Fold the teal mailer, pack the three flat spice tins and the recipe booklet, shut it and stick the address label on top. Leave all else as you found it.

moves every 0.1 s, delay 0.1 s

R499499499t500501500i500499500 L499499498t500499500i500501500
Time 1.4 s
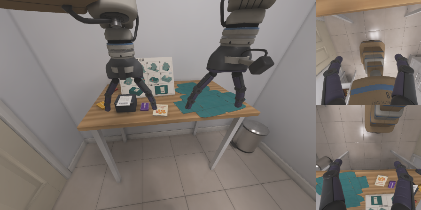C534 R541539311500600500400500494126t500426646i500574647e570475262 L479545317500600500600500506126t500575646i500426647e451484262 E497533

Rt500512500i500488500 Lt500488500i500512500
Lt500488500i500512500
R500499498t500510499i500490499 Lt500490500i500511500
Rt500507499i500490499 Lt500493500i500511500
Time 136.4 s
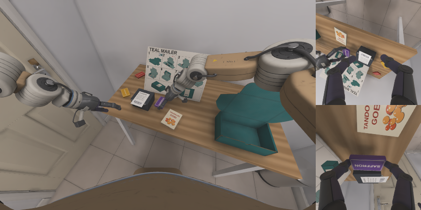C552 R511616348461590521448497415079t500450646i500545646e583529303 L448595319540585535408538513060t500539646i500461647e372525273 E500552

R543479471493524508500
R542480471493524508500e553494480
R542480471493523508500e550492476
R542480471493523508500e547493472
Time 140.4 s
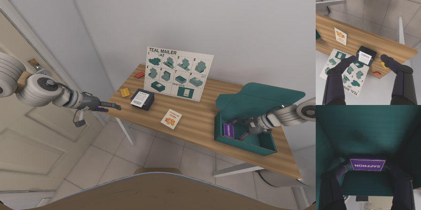C552 R602635311460591514467500406079t500450646i500545646e639538256 L447595320540585535408538513060t500539646i500461647e371525273 E500552

hold
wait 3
R498499500
hold
R499498499
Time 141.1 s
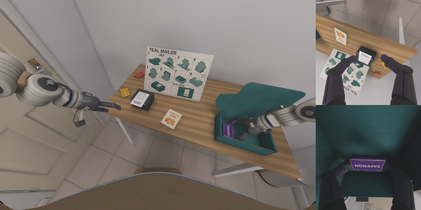C552 R602635311460591514466500406079t500450646i500545646e639538257 L447595320540585535408538513060t500539646i500461647e371525274 E500552

hold
Rt500515499i500479498
R499499499t500505500i500493500
Rt500499500i500501500
Rt500497500i500503500
Rt500495500i500504500
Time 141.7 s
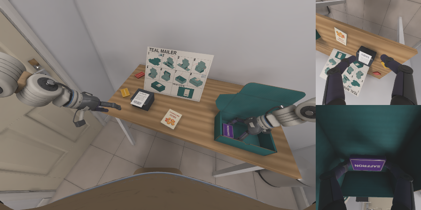C552 R602635311460591514466500406083t500448646i500548647e639538257 L447595320540585535408538513060t500539646i500461647e371525274 E500552

Rt500493500i500509500
Rt500497500i500507500
hold
hold
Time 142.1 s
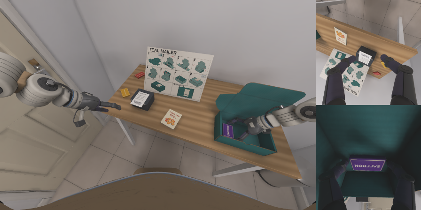C552 R602635311460591514466500406095t500444646i500555647e638538257 L447595320540585535408538513060t500539646i500461647e371525273 E500552

Rt500501500
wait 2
R500497499
R500488499
R499477499
R499465499
R498455499
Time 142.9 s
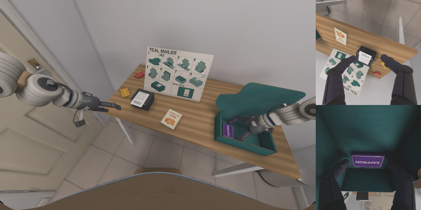C552 R602629311460591514466500406095t500444646i500555647e640535253 L447595320540585535408538513060t500539646i500461647e371525273 E500552

R494452499499503501500
R487455501498508502500
R475463503495516505500
R463472505493523507500e498491506
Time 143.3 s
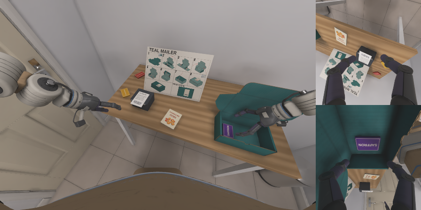C552 R598610312460590517458498409095t500444646i500555647e641532249 L447595320540585535408538513060t500539646i500461647e371525274 E500552

R456480506493527508500
R454483507493530509500
R453485506492531509500
R453485506492531509500
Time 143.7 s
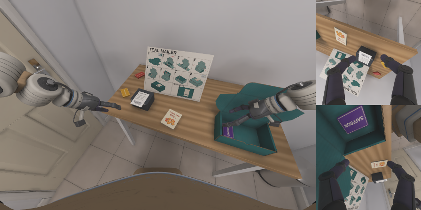C552 R580602315458587524427483434095t500444646i500555647e639529255 L447595320540585535408538513060t500539646i500461647e371525274 E500552

R452485506492531510500
R454485506493530510500
R460487505494527508500e481486533
R469490504495521506500
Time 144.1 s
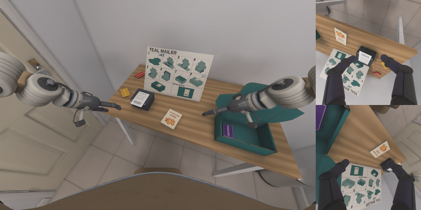C552 R560596318460585533409467473095t500444646i500555647e633525268 L447595320540585535408538513060t500539646i500461647e371525274 E500552

R484494502497511504500
R495497499
hold
hold
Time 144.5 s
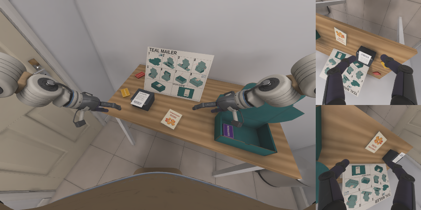C552 R554595319461585536408463488095t500444646i500555647e630523272 L447595320540585535408538513060t500539646i500461647e371525273 E500552

hold
hold
hold
R501499499
hold
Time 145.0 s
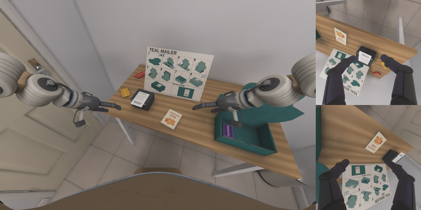C552 R554595319461585536408462488095t500444646i500555647e630523272 L447595320540585535408538513060t500539646i500461647e371525273 E500552

hold
hold
B501502502
B505509506
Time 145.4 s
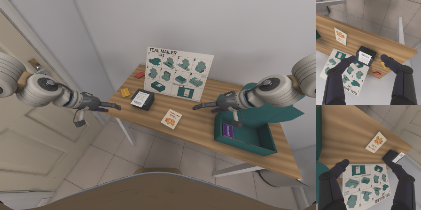C552 R555595319460585536408462488095t500444646i500555647e630523272 L447595320540585536408538513060t500539646i500461647e371525274 E500552

R499499499 B510518511
B516527518
B520536524
B524544528
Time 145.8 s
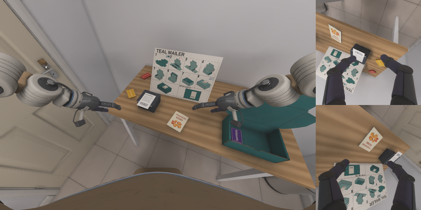C552 R554595320460585536408462488095t500444646i500555647e629523273 L447595320540585535408538513060t500539646i500461647e370525274 E500552

B528550532
B530555536
B532559538
B533560539
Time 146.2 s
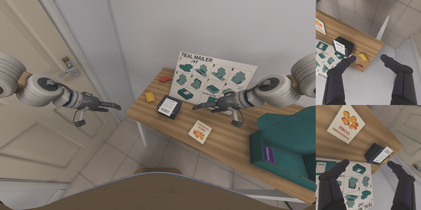C552 R554595319460585535408462488095t500444646i500555647e630523272 L447595320540585535408538513060t500539646i500461647e370525273 E500552

B533560540
B531558538
B530556536
B527549532
